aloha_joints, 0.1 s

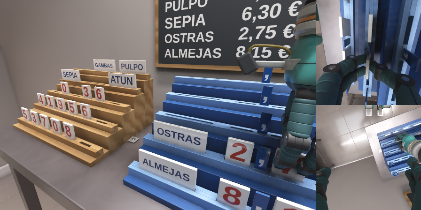R joints 123 53 -66 80 118 -115 -27, 422 -121 417, 0 0 -100, 0 100 0, 126, tips 0 -75 146, 12 74 147, -12 74 147. L joints 115 44 -106 102 -67 64 86, 415 60 92, -7 -1 -100, 96 27 -7, 0, tips 0 7 145, 12 -8 146, -12 -8 146. Torso joints 482. Base. Head 45 19. Camera 174 66 221, 67 67 -32, 71 -71 0
[2.012, 0.764, -1.847, 1.774, -1.162, 1.111, 1.499, 0.00, 0.000, 0.007, 0.145, 0.012, -0.008, 0.146, -0.012, -0.008, 0.146, 2.147, 0.928, -1.158, 1.403, 2.063, -2.003, -0.466, 1.00, 0.000, -0.075, 0.146, 0.012, 0.074, 0.147, -0.012, 0.074, 0.147, 0.482, 0.000, 0.000, 0.000, 0.784, 0.324]

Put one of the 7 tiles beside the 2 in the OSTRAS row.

[2.010, 0.763, -1.848, 1.774, -1.163, 1.109, 1.500, 0.00, 0.000, 0.006, 0.145, 0.012, -0.007, 0.146, -0.012, -0.007, 0.146, 2.147, 0.928, -1.159, 1.403, 2.063, -2.003, -0.466, 1.00, 0.000, -0.075, 0.146, 0.012, 0.074, 0.147, -0.012, 0.074, 0.147, 0.482, 0.000, 0.000, 0.000, 0.783, 0.324]
